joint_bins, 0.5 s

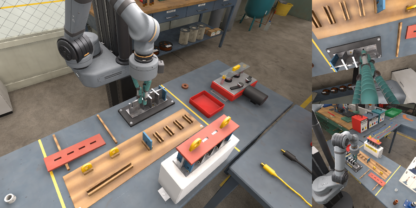R joints -59 -57 15 114 -16 59 -19, 0 412 83, 0 -1 -100, 86 50 0, 8. Torso joints 720. Base. Camera 304 847 595, -46 -53 -71, -79 61 6

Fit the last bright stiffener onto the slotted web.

129 126 133 132 132 116 132 0 128 128 128 128
